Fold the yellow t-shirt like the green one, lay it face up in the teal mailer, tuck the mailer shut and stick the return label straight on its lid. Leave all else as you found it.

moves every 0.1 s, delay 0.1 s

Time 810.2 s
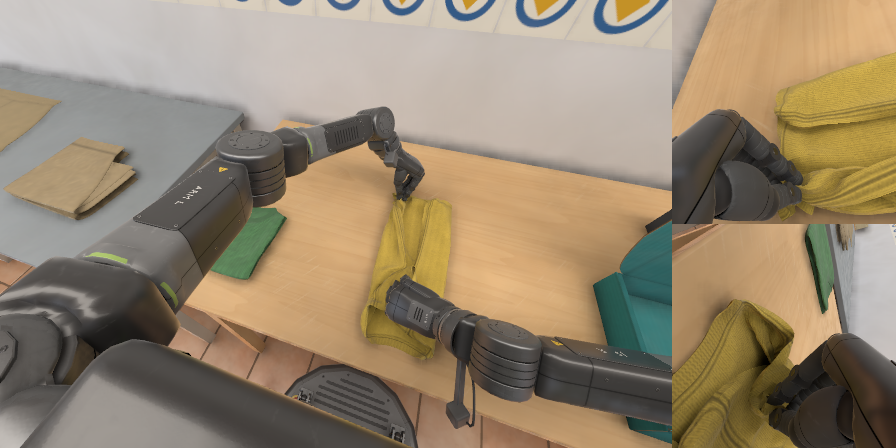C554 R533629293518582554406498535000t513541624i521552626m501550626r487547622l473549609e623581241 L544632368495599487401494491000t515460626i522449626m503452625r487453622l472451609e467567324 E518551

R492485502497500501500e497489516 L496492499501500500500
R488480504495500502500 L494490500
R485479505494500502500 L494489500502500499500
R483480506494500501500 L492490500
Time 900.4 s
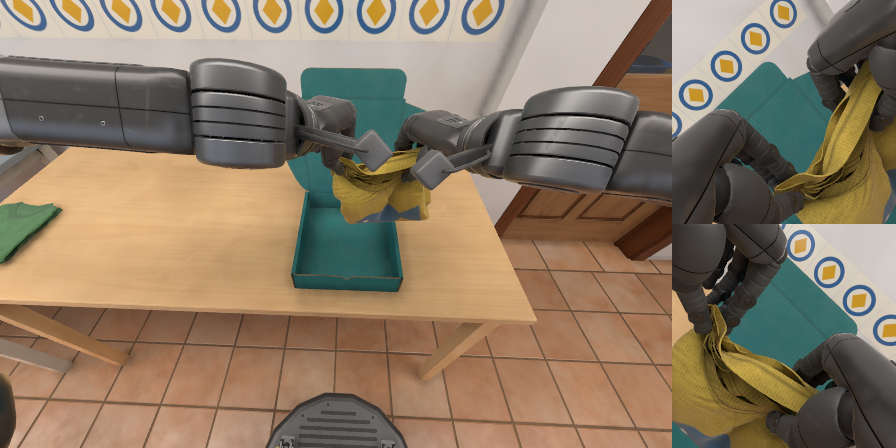C549 R525564331486593534466463586003t515538624i519557625m504555626r487549622l473551609e618539279 L500560331515593534463537414002t515467625i521450626m504449626r487453622l472451609e404523295 E501546

hold
hold
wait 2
R498501498499500500500 L498500498499500500500
R496504497 L497502497
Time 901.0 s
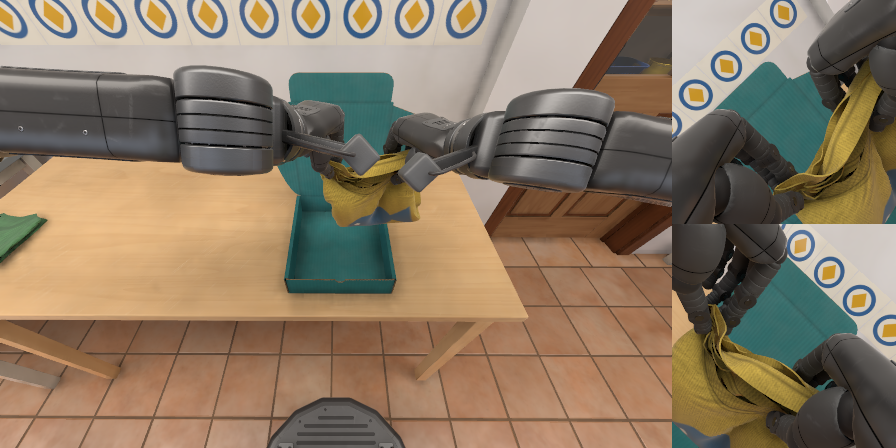C548 R524564331486593533465464586003t515538624i519557625m504555626r487549622l473551609e617540281 L499560331514593533464536414002t515467625i521450626m504449626r487453622l472451609e403524293 E500546

R494507497498500500500 L495503496498500500500
R493508497497500500500 L494504495497500500500
R493508497497500500500 L494504494497500499500
R492509496497500500500 L494505494497501499500
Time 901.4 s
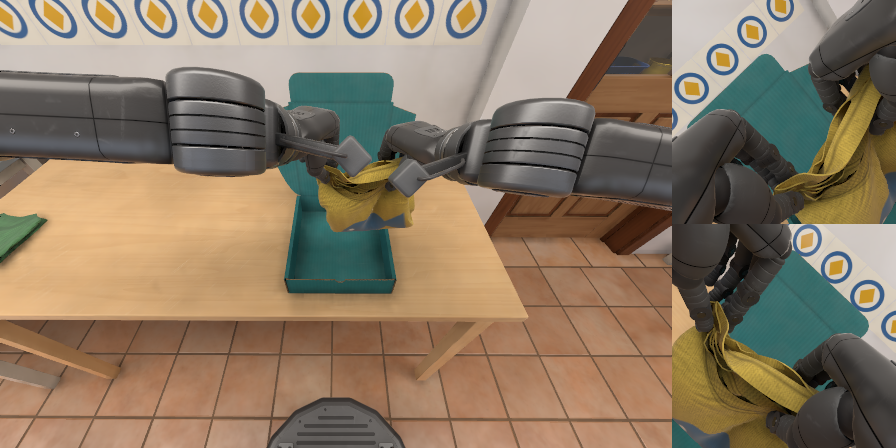C549 R521568330486594530465467587003t515538624i519557625m504555626r487549622l473551609e615540283 L497562330515594530465533412002t515467625i521450626m504449626r487453622l472451609e401525293 E500546

R492510496496501500500 L494505494497501500500
R491510496496501500500 L494505494496500500500
R491510496496500499500 L493506494496500500500
R492510496497500499500 L493506494496500500500
